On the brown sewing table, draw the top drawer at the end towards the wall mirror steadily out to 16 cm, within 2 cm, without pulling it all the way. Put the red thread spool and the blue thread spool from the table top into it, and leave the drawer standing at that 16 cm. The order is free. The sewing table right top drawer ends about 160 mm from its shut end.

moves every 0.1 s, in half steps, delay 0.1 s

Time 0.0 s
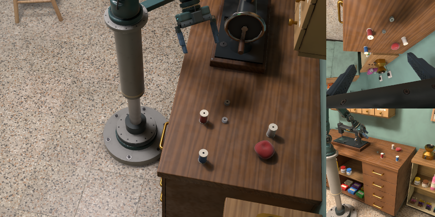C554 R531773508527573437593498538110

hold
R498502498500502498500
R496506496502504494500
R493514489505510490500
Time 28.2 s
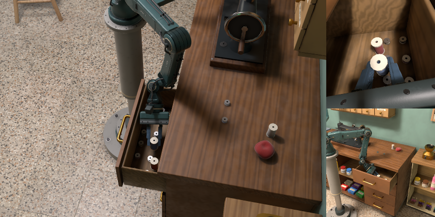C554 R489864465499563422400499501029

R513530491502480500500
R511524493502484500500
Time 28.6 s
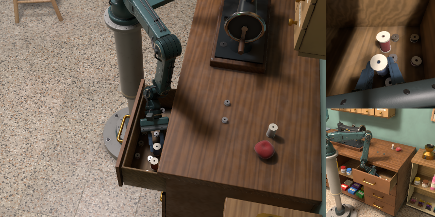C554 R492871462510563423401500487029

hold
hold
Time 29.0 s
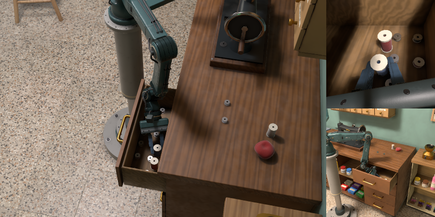C554 R492872462511563423401500485029

R500500500500500500536
hold
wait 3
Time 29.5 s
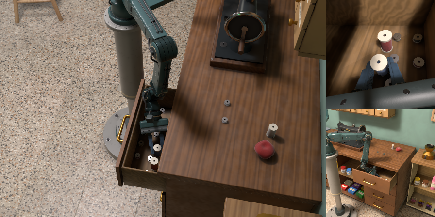C554 R492872462511563423401500486048

hold
hold
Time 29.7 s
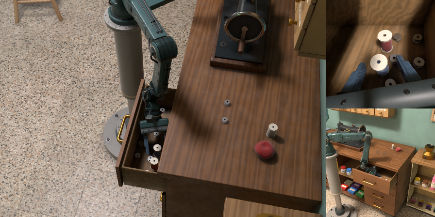C554 R492872462511563423401500486065

hold
R500496504500502500500
R495486508500508500500
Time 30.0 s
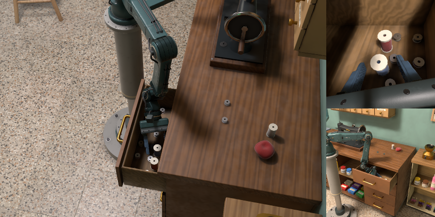C554 R492872462511563423401500486065

R491472511500518500500
R483462513500524500500
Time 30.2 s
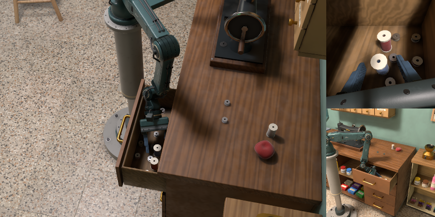C554 R491870463509563423401500489065

R481454517500528500500
R477450518500532500500
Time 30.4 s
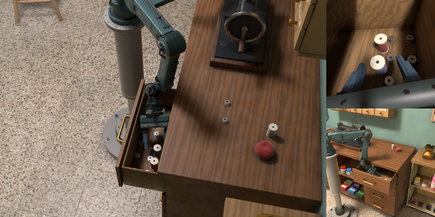C554 R489865465500563423400500500065

R479442518498530500500
R481436519498524500500
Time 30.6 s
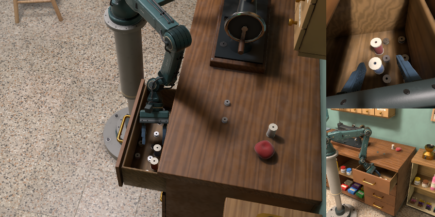C554 R487859467492563423401500510065

R486424519500516500500
R493410517500510500500
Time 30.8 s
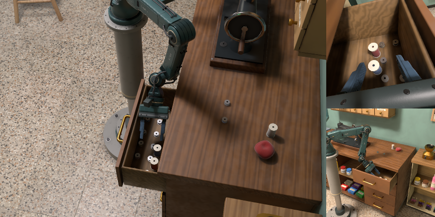C554 R486854468489563423401500515065

R497398514
R497388510500500502500
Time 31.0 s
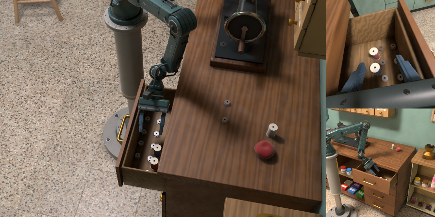C554 R485843470486563424402500518065

R495382508
R492382505
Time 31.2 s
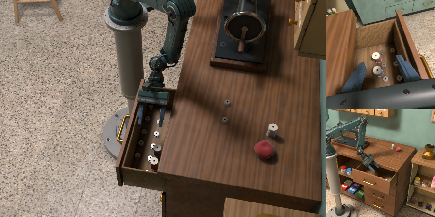C554 R485831471486563424402500517065

R488388505
R482392505
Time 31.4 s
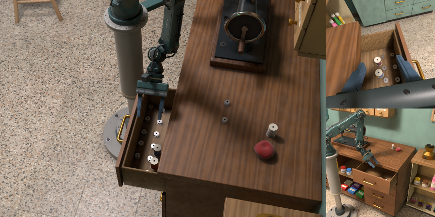C554 R484820472486563424402500517065

R480408502
R482432501
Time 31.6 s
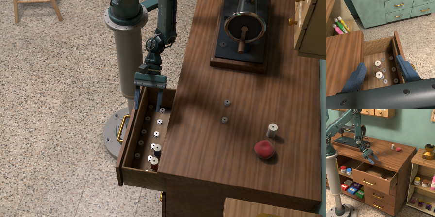C554 R482812472486563424402500517065

R488462499
R492482499
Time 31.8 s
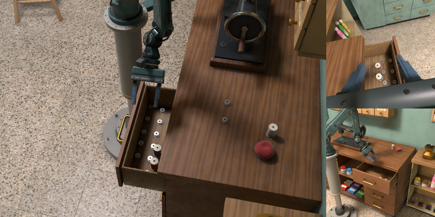C554 R480806472486563424402500517065

hold
R500500500
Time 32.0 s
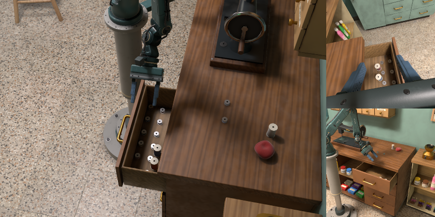C554 R480805472486563424402500517065

hold
hold
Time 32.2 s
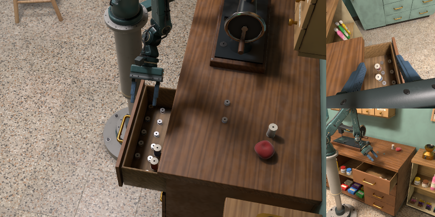C554 R480805472486563424402500517065

hold
hold
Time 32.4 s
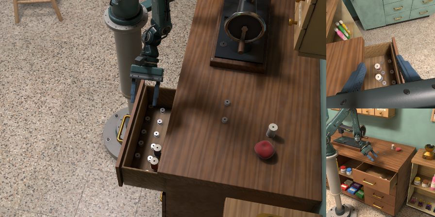C554 R480805472486563424402500517065

hold
hold
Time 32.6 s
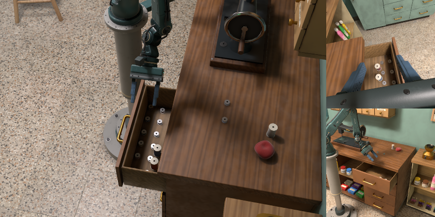C554 R480805472486563424402500517065

hold
hold
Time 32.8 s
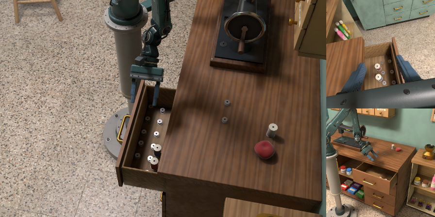C554 R480805472486563424402500517065

hold
hold
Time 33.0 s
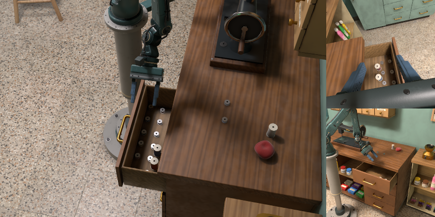C554 R480805472486563424402500517065

done
